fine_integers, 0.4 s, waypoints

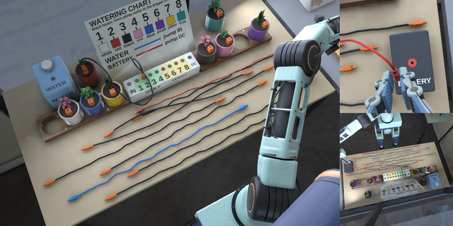R 437 -528 138, 22 3 -97, 14 -99 0, 13. Base. Camera 47 269 1200, 36 -18 -92, -45 -89 -1
43744,-52771,13756,-31016,-2232,-3514,1333,0,0,0

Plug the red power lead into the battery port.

43134,-52570,12342,-30522,5456,-9912,689,-11,12,1
